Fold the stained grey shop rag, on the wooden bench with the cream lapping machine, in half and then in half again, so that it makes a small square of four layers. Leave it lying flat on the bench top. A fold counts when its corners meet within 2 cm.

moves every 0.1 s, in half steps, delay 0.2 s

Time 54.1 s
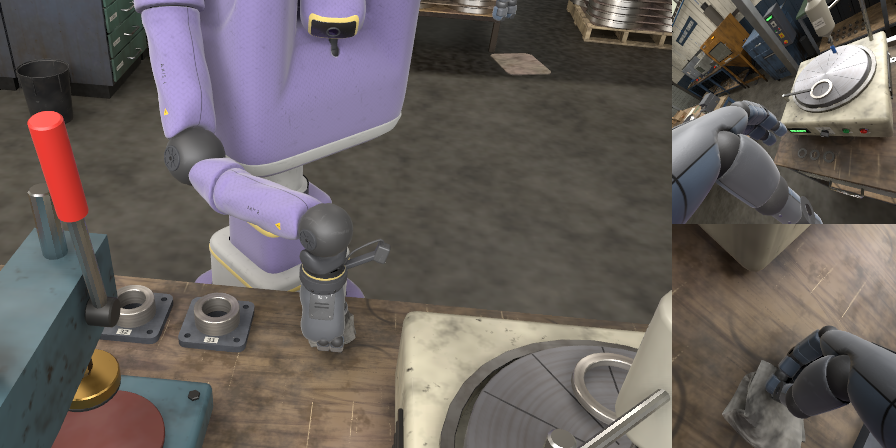C535 R507675432504582557495557418000t517539604i526540605m507540605e450628478 L548560471500600501434499575083t517511604i526408607m507408607e576550540

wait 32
R501498503497500501500
R499498504486500500500t503522488i500485490m500492496
R500498507474500502500t502516492i500489493m500495497e478512514
R500498507466500503500t502512495i500491495m500496498
R500498507463500504500t501510496i500493496m500497499
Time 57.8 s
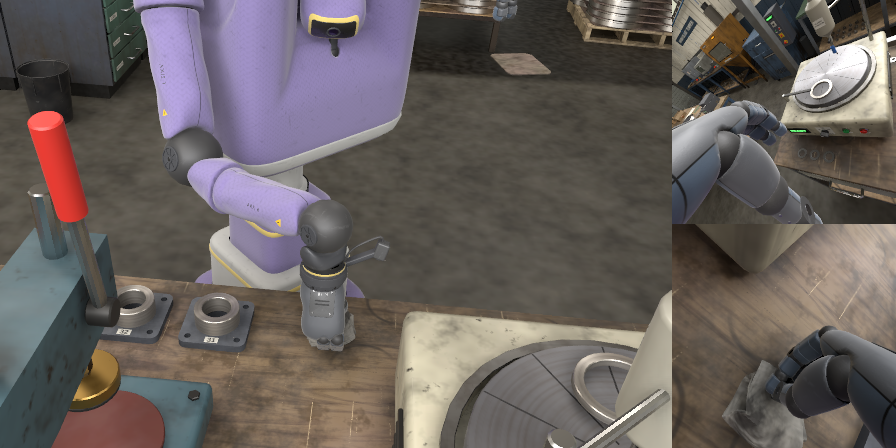C535 R507675432504586551495552415000t517538604i526540605m507540605e449629479 L548560471500600501434499575083t517511604i526408607m507408607e576550540

R499500509462500503500t501509497i500494497m500498499
R499500509463500501500t501509497i500495498
R498500506464500502500t501505498i500500499m500502500
R499502504463502504500t500497500i500508501m500509501
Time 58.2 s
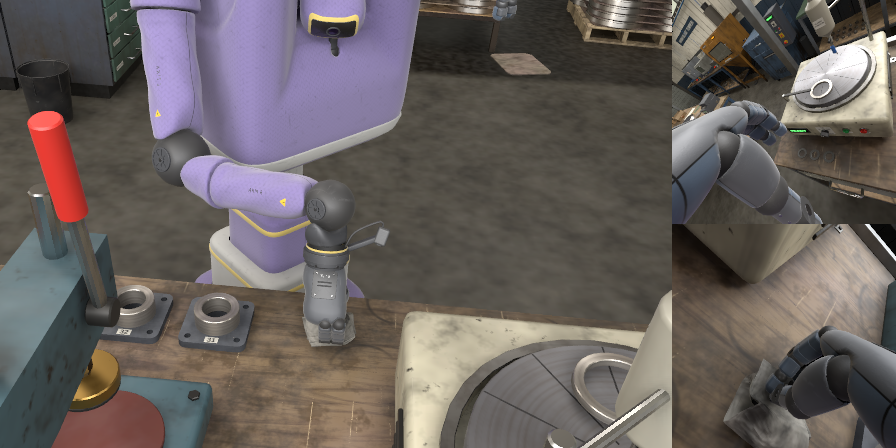C535 R507675432502596526494527404000t517536605i526540605m507540605e444632484 L548560471500600501434499575083t517511604i526408607m507408607e576550540

R499502502463502504500t500491500i500513501m500512501
R499502502463500504500t500489501i500513501
R499500502466500503500t500488501i500513501m500512501
R499500502472500502500t500489501i500510501m500509501
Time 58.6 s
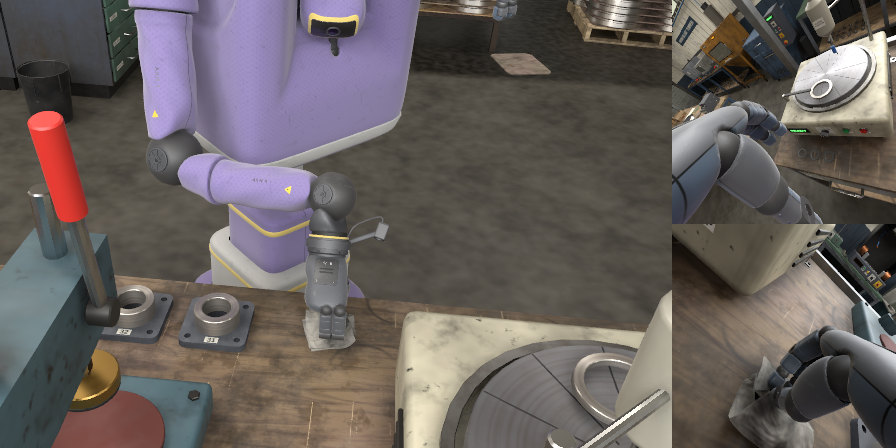C535 R507674432500600500493500400000t517534604i526547605m507547605e440635488 L548560471500600501434499575083t517511604i526408607m507408607e576550540

R498500499480500501500t500490501i500504500m500503500
R497502498487500501500t501488501i500502500m500502500
R497502498t501489501
R498502496t501487501i500503500m500503500
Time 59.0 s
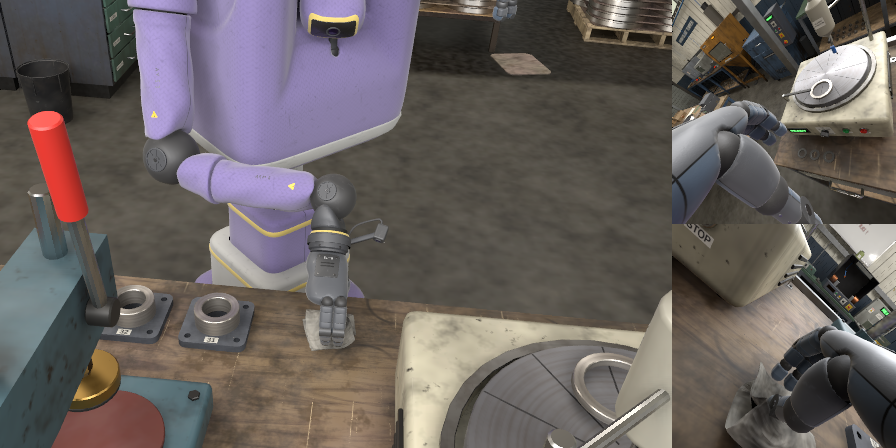C535 R507674431499598481493481402016t516526605i526557606m507557606e438636491 L548560471500600501434499575083t517511604i526408607m507408607e576550540

R498502496499500502500
R498504496t501487501i500505500m500505500
R498504496503500499500t501488501
R498506496510500500500
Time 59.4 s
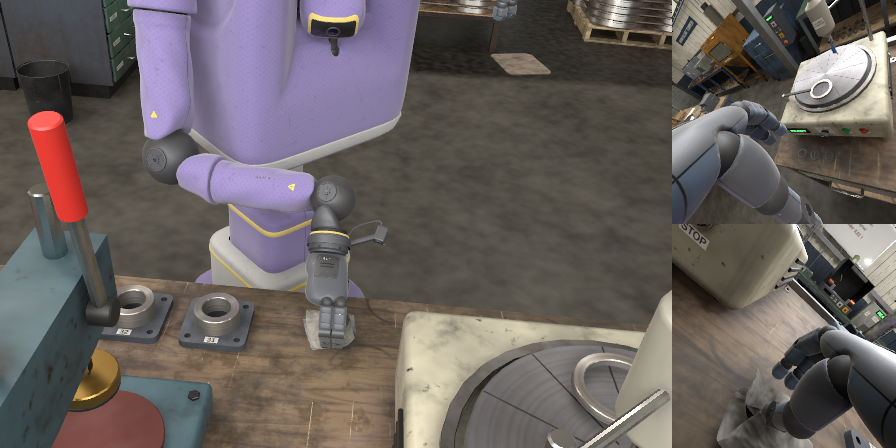C535 R507673429499598479493479402026t517518605i526560606m507560606e438635490 L548560471500600501434500575083t517511604i526408607m507408607e576550540

R498508496517498500500
R498510496523498499500t501494500
R497510498524500500500
R497510501522500500500t500498501
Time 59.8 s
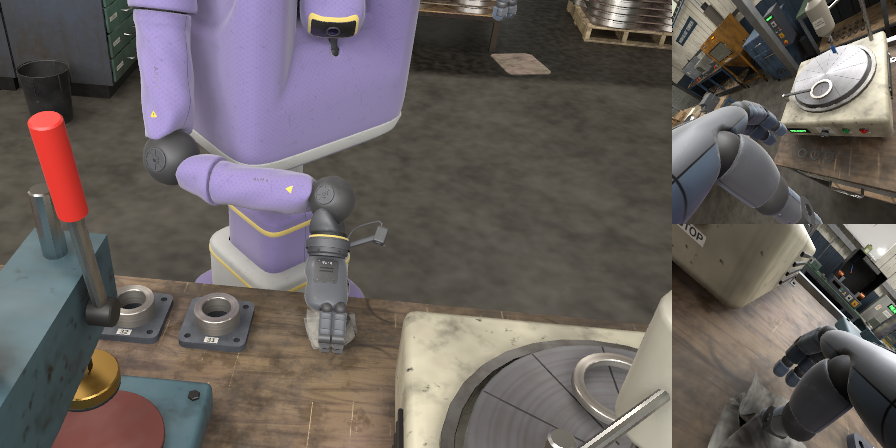C535 R507673428500599489494489401035t517512606i526563606m507563606e439635489 L548560471500600501434500575083t517511604i526408607m507408607e576550540

R499506502513500499500t500499501
Rt500501501
Rt500502500
Rt500503500
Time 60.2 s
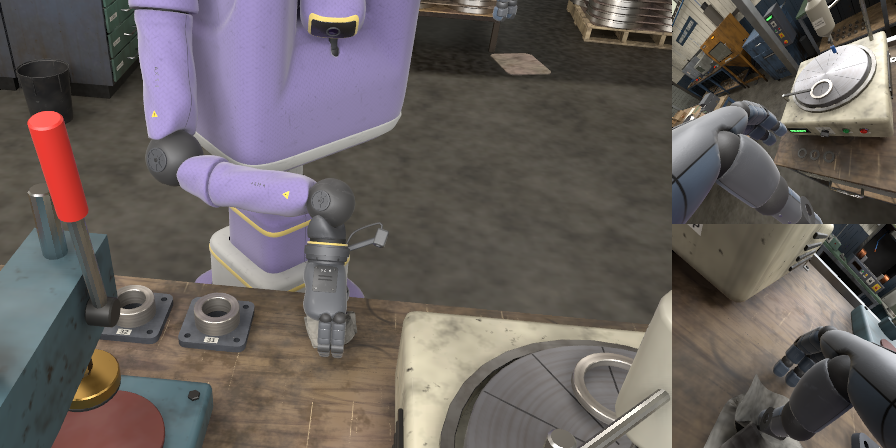C535 R507674428501600502494502400036t517511606i526563606m507563606e440634486 L548560471500600501434499575083t517511604i526408607m507408607e576550540

R498504503501500503500t499504500
R498498503506500502500t499504500
R496490502512500501500t499505500
R495484504520500499500t499504500
R493482507527500497500t500503500
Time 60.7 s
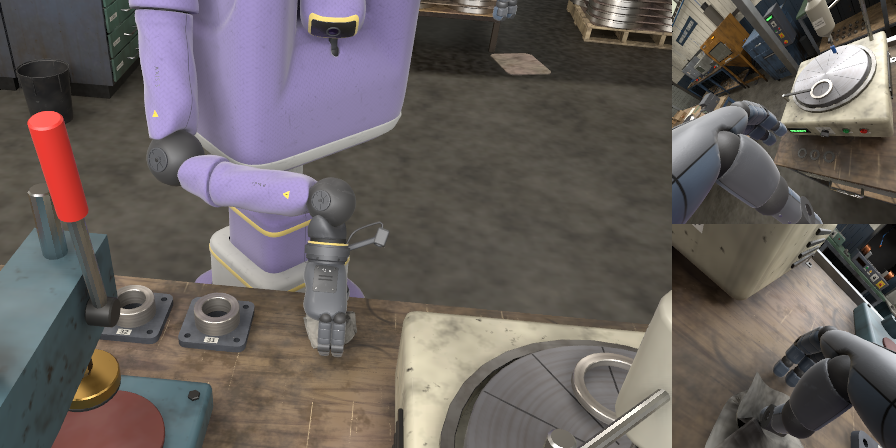C535 R507674428500600506494506400033t517515606i526563606m507563606e441634486 L548560471500600501434499575083t517511604i526408607m507408607e576550540

R491486513531500497500t500501499
R491490516531500497500e508490481
R495496514531500497500t500499500
R494500508530500499500
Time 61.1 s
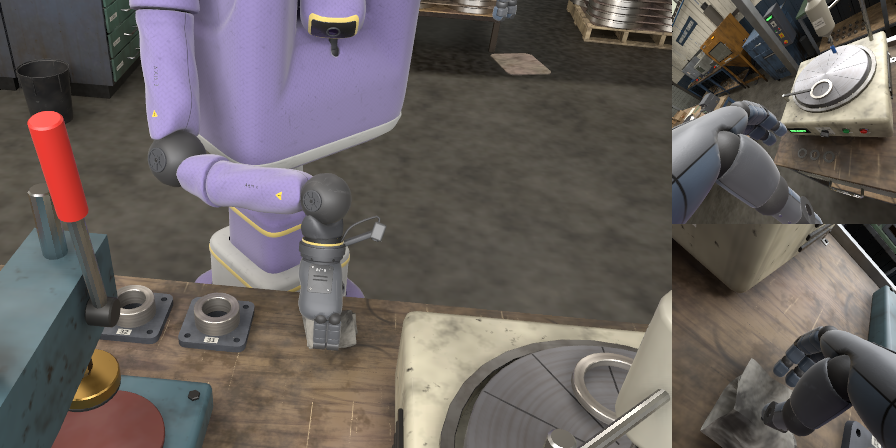C535 R506672431502596526494526404029t516518606i526563606m507563606e442632484 L548560471500600501434500575083t517511604i526408607m507408607e576550540

R498504506530500499500
R500506500528500498500
R500506500520500499500
R499504502512500501500
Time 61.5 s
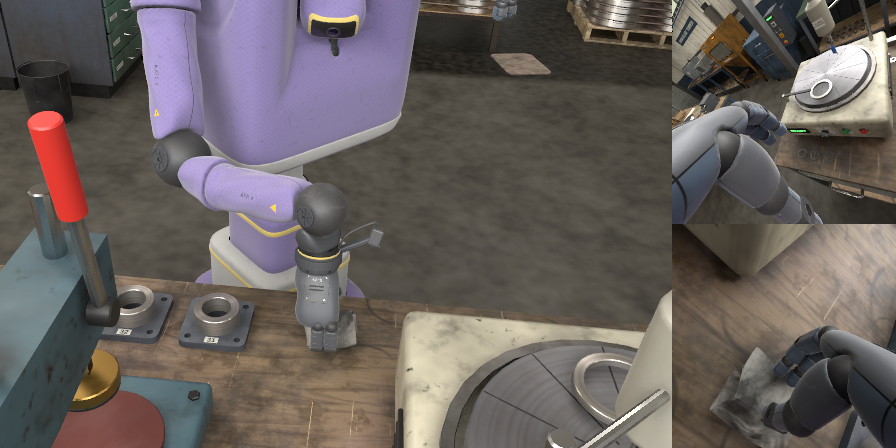C535 R505672432503588548494548412030t516517606i526563606m507563606e445630480 L548560471500600501434500575083t517511604i526408607m507408607e576549540

R498504496506500499500
R495504489i500502501m500502501
R493502485
R493502485499500502500i500504502m500504502
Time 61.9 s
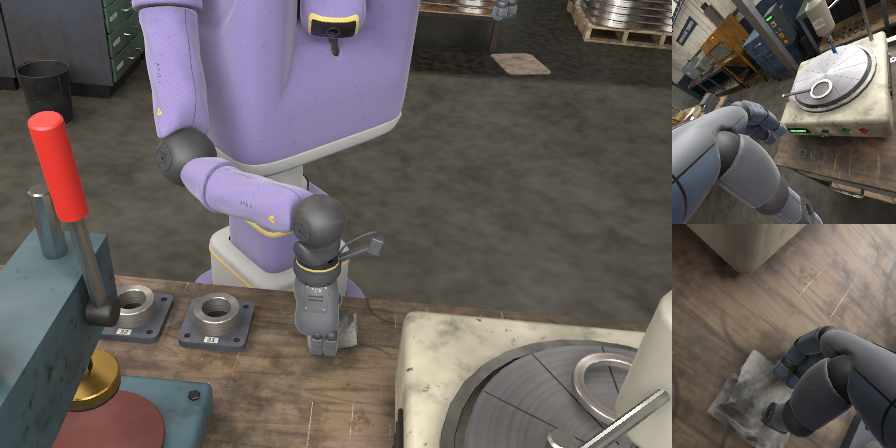C535 R505672431504584555495555417028t516517606i526561606m507561606e447628478 L548560471500600501434500575083t517511604i526408607m507408607e576550540

R496502485
R496502485i500505502m500505502
R493502485i500506501m500506501
R493504485
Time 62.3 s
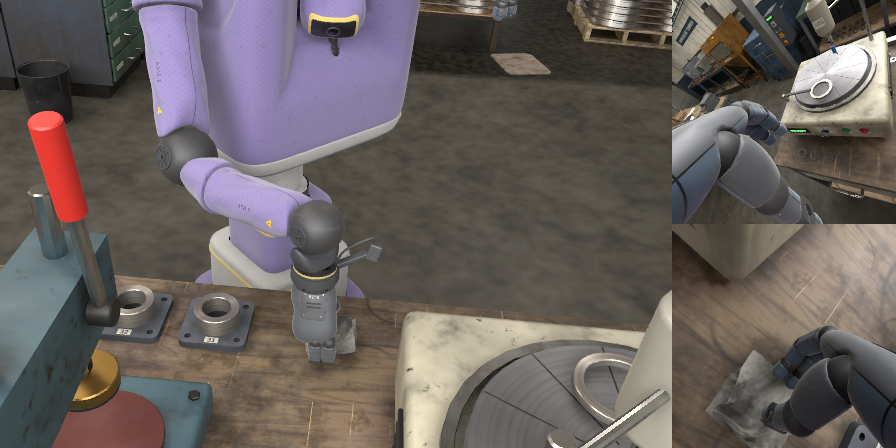C535 R504672427504584555495555416028t516517606i526560606m507560606e448627476 L548560471500600501434500575083t517511604i526408607m507408607e576550540

R496504492i500507501m500507501
R496504499
Ri500507501m500507501
hold
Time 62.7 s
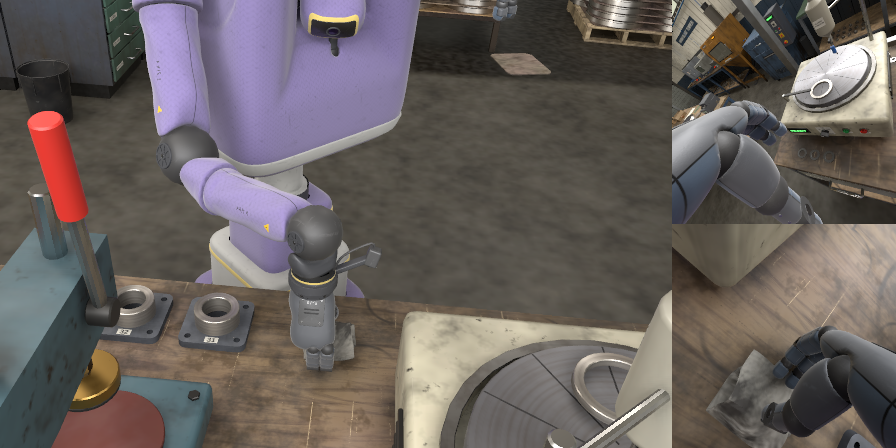C535 R504672424504584554495555416029t516517606i526561606m507561606e449625474 L548560471500600501434500575083t517511604i526408607m507408607e576550540

R498504503499498502500i500507501m500507501
R498504506499484502500
R499504509500470500500i500507502m500507502
R502504511500462500500
R501506513501462503500
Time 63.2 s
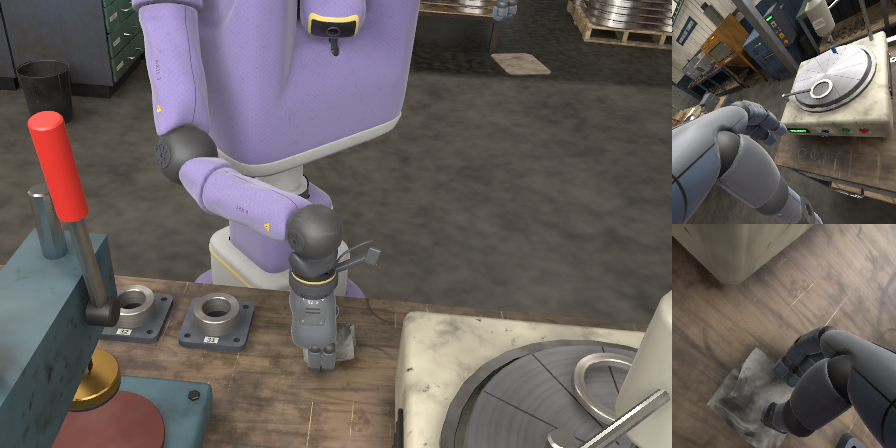C535 R504672425500584554501554416031t516517606i526563606m507563606e448625474 L548560471500600501434500575083t517511604i526408607m507408607e576550540

R501506513501462503500
R501508516500462500500
R501508516500462500500i500504501m500504501
R500508514502460501500
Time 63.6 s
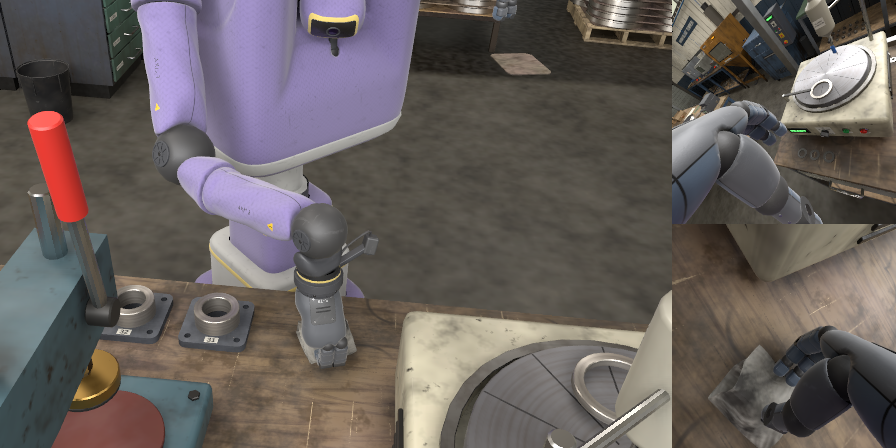C535 R504672426484584552524554420032t516517606i526564607m507564607e448624472 L548560471500600501434500575083t517511604i526408607m507408607e576550540

R501508513502460501500
R501508513501462503500i500504501m500504501
R501508513501462503500i500504501m500504501
R501508513502462501500i500504501m500503501
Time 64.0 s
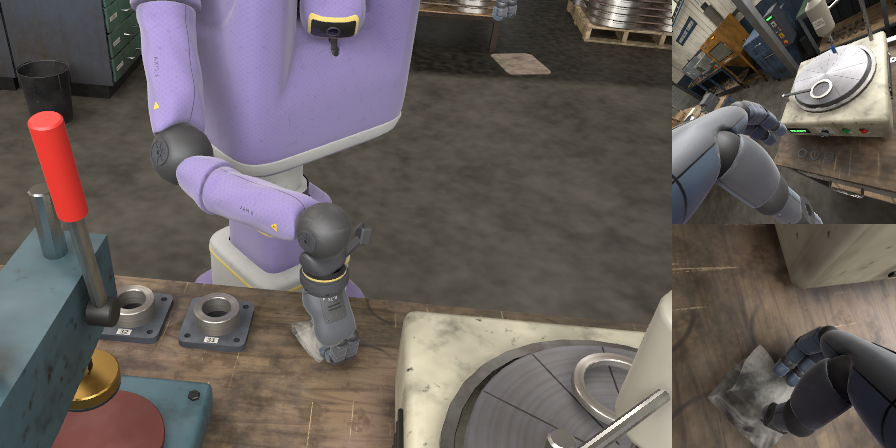C535 R504672427471584545547554430031t516517606i526564607m507564607e447623470 L548560471500600501434500575083t517511604i526408607m507408607e576550540

R501506513502462501500
R500506514499462502500i500504501
R500506514499460502500
R500506514502460501500
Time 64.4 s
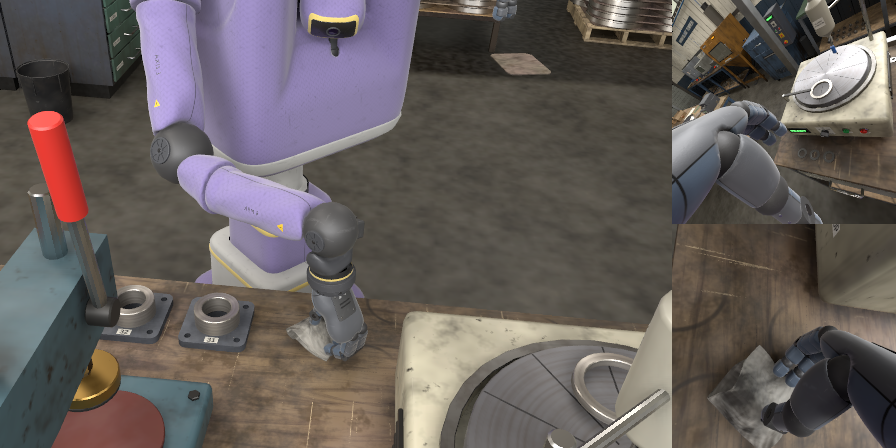C535 R505672428459584535564554446031t516517606i526563607m507563607e448622469 L548560471500600501434499575083t517511604i526408607m507408607e576550540

R498506513502462501500
R497506515499462502500i500504500m500504500
R496506517499462502500
R496506517501462503500
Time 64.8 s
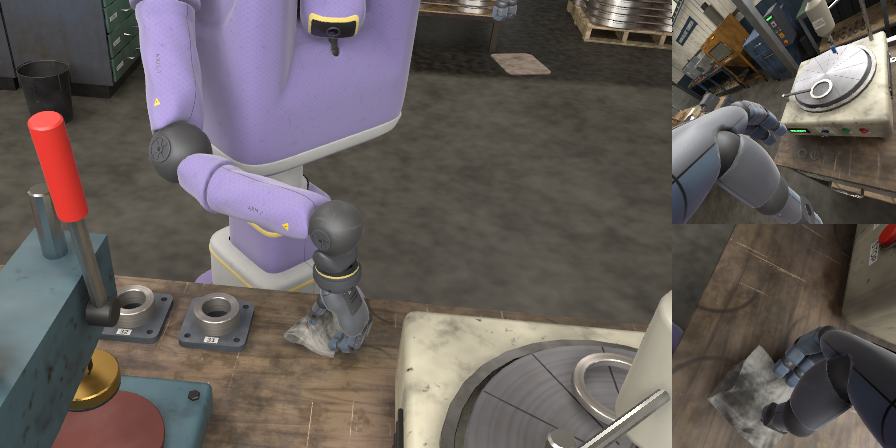C535 R505672430451584522577554466030t516517606i526563607m507563607e447621468 L548560471500600501434500575083t517511604i526408607m507408607e576550540

R496506517501460503500
R496504517499460502500
R497504518500462500500i500504501
R497506515500462500500
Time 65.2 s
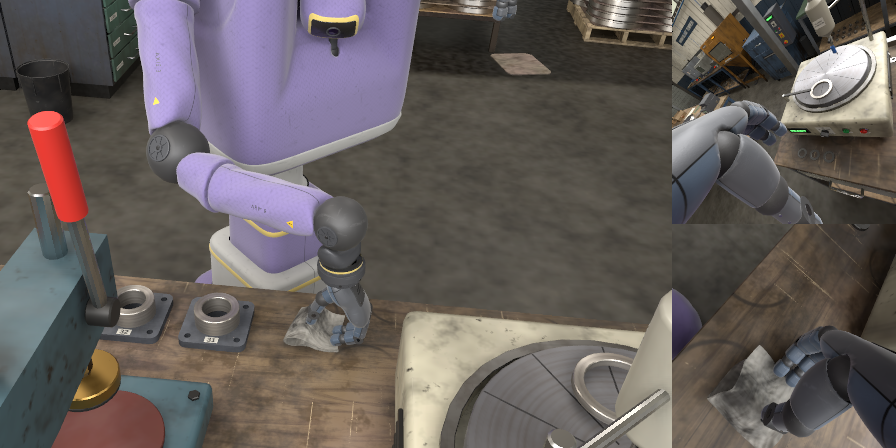C535 R505672432446584507583554489030t516517606i526563606m507563606e447621467 L548560471500600501434499575083t517511604i526408607m507408607e576550540

R497506515499462502500m500503502
R497504515499462502500i500503502
R497504518499460502500
R499506516499460502500
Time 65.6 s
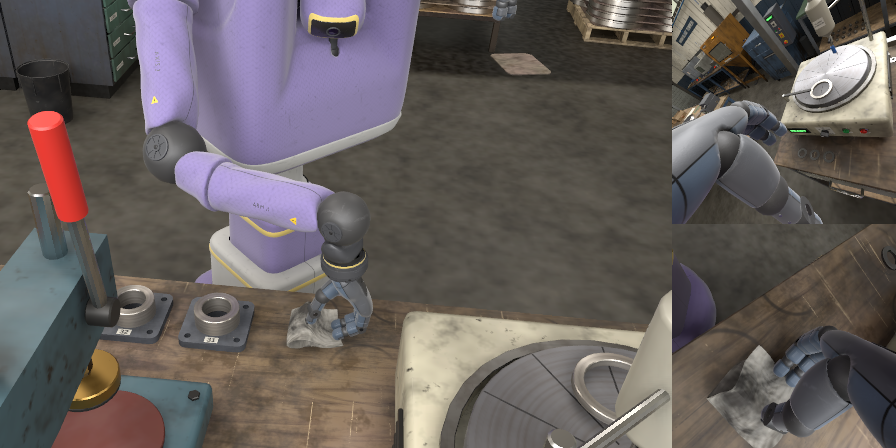C535 R505672434447584492583554513030t516517606i526563606m507563606e445620467 L548560471500600501434500575083t517511604i526408607m507408607e576550540

R499506516499462502500i500504501
R499504516499462502500
R497504515499462502500i500505501m500505501
R497506515499462502500
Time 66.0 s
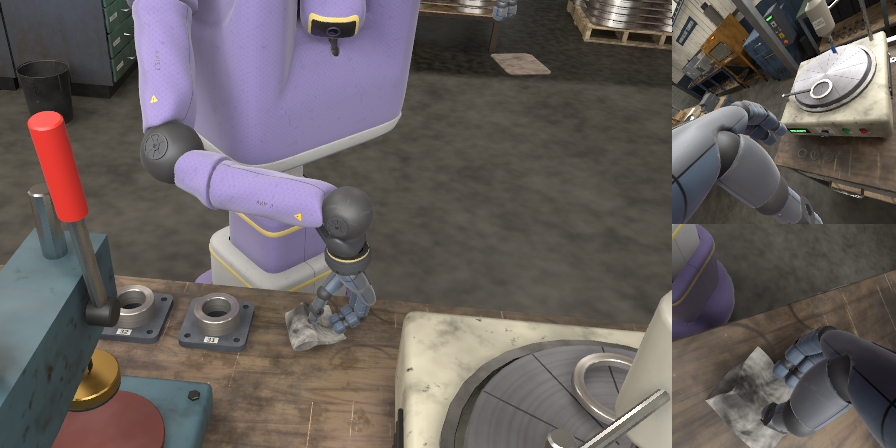C535 R505672436451584477576554536029t516517606i526562607m507562607e445620466 L548560471500600501434499575083t517511604i526408607m507408607e576550540

R499506516499462502500
R500504517499460502500
R500504517499460502500i500506501m500506501
R499504516500462500500
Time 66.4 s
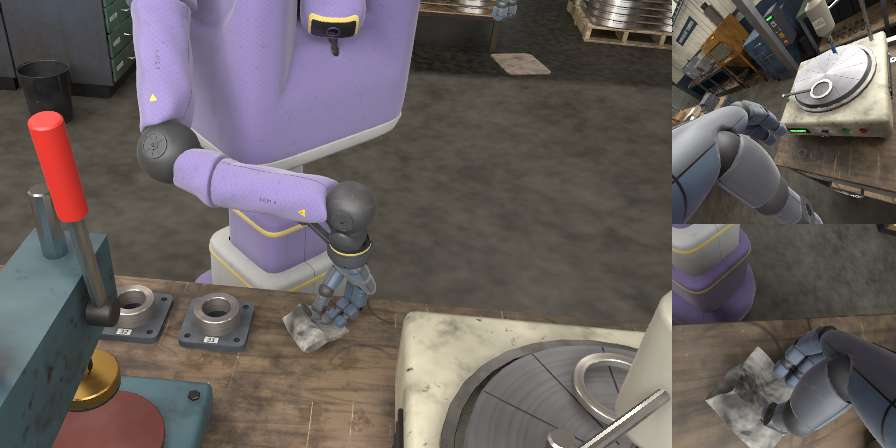C535 R506672438460584464563554555029t516517606i526562607m507562607e444619466 L548560471500600501434500575083t517511604i526408607m507408607e576550540

R499504516500462500500
R500506517499462502500
R500506517499460502500m500505500
R500506517499462502500
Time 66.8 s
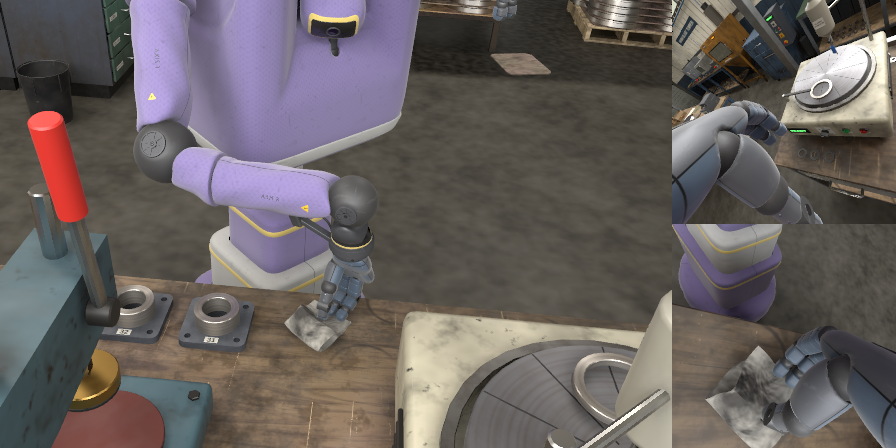C535 R506672440472584454545554571030t516517606i526563607m507563607e443619465 L548560471500600501434499575083t517511604i526408607m507408607e576550540

R500504517499462502500
R502504518500460500500i500506501m500506501
R500504517500462500500
R501504520499464502500
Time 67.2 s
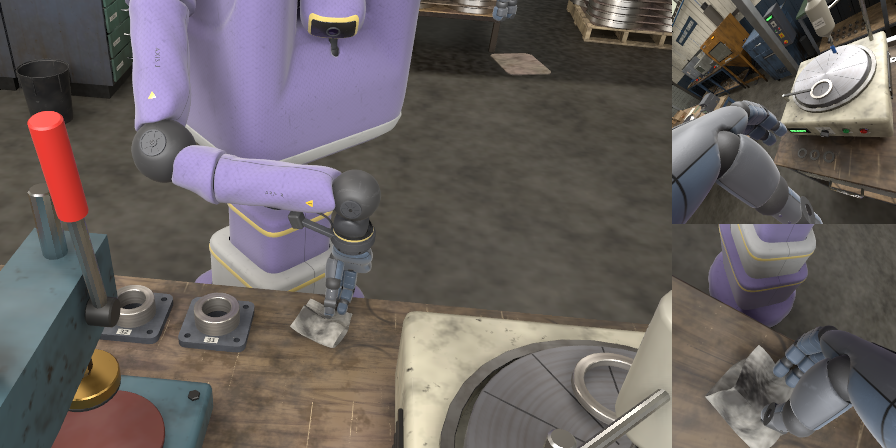C535 R507672443485584448523554581030t516517606i526563606m507563606e442618464 L548560471500600501434499575083t517511604i526408607m507408607e576550540

R501506527499476502500
R501506534
R499504536
R499504533
